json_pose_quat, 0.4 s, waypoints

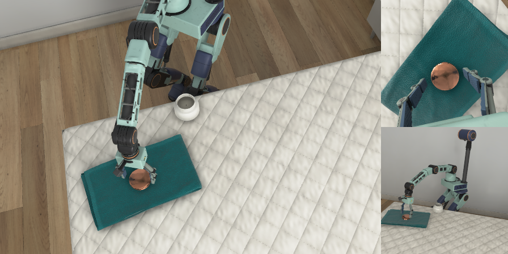R 715 249 675, 12 4 -99, 33 -94 0, 106. Camera 1014 790 2039, -37 -31 -88, -52 85 -8
{"arm": {"position": [0.715, 0.249, 0.675], "rotation": [0.009, -0.984, -0.166, -0.063], "gripper": 0.106}}

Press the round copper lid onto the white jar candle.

{"arm": {"position": [0.715, 0.250, 0.656], "rotation": [0.009, -0.984, -0.167, -0.064]}}
